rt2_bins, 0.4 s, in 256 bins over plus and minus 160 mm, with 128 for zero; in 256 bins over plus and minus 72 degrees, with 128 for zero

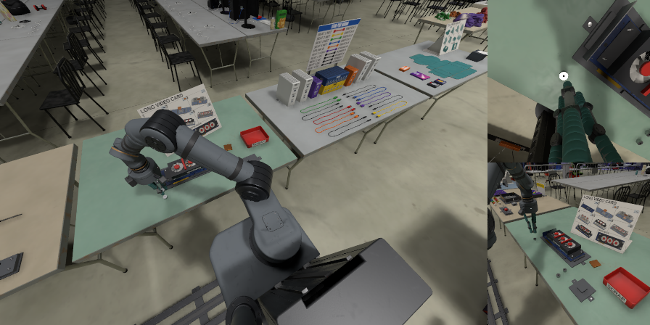R 508 319 86, 0 0 -100, 98 -17 0, 19. Base. Camera 5 135 799, 53 -28 -80, -46 -89 0

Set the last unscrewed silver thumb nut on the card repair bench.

0 98 137 88 128 127 80 237 128 128 128
